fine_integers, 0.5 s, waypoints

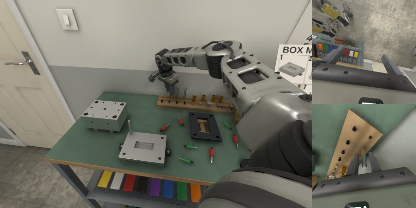R 542 -521 69, -1 -30 -96, 100 -3 0, 30. L 335 260 223, 0 0 -100, 72 69 0, 110. Base. Head -40 36. Camera 107 -56 441, 62 -51 -59, -64 -77 0
54225,-52067,6888,20940,20285,-3147,2998,33530,25960,22276,12264,28898,-23,11000,0,0,0,-6901,6339

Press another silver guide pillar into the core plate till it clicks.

54225,-52067,6888,20937,20297,-3146,0,33538,25959,22274,12263,28898,-23,11000,-7,0,-1,-6897,6339
